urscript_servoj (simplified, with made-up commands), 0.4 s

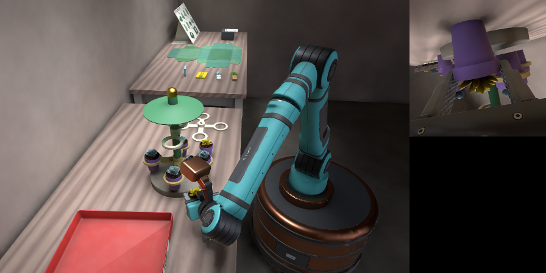R joints -38 22 104 -54 99 135, 667 248 63, 12 -92 -38, 99 13 0, 57. Base. Camera 779 913 747, -18 -81 -56, -97 22 -1
servoj([-0.6640, 0.3801, 1.8236, -0.9422, 1.7232, 2.3643])
rq_move(122)
set_base([0.000, 0.000, 0.0000])

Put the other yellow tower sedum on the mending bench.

servoj([-0.6650, 0.3823, 1.8240, -0.9463, 1.7297, 2.3622])
rq_move(90)
